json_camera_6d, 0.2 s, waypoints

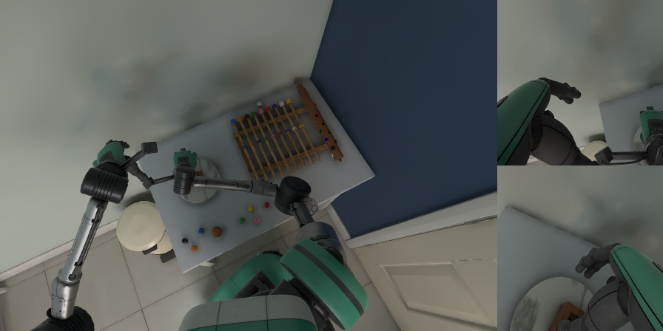R -228 15 1035, -5 34 94, -19 -92 33, 68, tips 15 5 125, 23 88 126, 6 88 125, -10 40 66, -21 39 59. L -290 -4 748, 12 23 96, 63 74 -26, 96, tips 15 12 123, 23 -106 124, 6 -106 125, -10 -40 67, -22 -39 60. Base. Camera 1079, -1 -34 -94
{"right": {"position": [-0.228, 0.015, 1.035], "rotation": [-0.980, 0.165, -0.113, -0.193, -0.925, 0.327], "gripper": 0.068, "thumb": [0.015, 0.005, 0.125], "index": [0.023, 0.088, 0.126], "middle": [0.006, 0.088, 0.125], "ring": [-0.010, 0.040, 0.066], "little": [-0.021, 0.039, 0.059]}, "left": {"position": [-0.290, -0.004, 0.748], "rotation": [0.769, -0.636, 0.054, 0.627, 0.736, -0.257], "gripper": 0.096, "thumb": [0.015, 0.012, 0.123], "index": [0.023, -0.106, 0.124], "middle": [0.006, -0.106, 0.125], "ring": [-0.010, -0.040, 0.067], "little": [-0.022, -0.039, 0.060]}, "base": [0.000, 0.000, 0.000]}

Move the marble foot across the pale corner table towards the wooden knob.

{"right": {"position": [-0.196, 0.024, 1.024], "rotation": [-0.989, 0.142, -0.049, -0.150, -0.929, 0.338], "gripper": 0.068, "thumb": [0.015, 0.005, 0.125], "index": [0.023, 0.089, 0.126], "middle": [0.006, 0.089, 0.125], "ring": [-0.010, 0.040, 0.066], "little": [-0.021, 0.039, 0.059]}, "left": {"position": [-0.290, -0.004, 0.748], "rotation": [0.770, -0.636, 0.055, 0.627, 0.736, -0.256], "gripper": 0.096, "thumb": [0.015, 0.012, 0.123], "index": [0.023, -0.106, 0.124], "middle": [0.005, -0.106, 0.125], "ring": [-0.010, -0.040, 0.067], "little": [-0.021, -0.038, 0.060]}, "base": [0.000, 0.000, 0.000]}
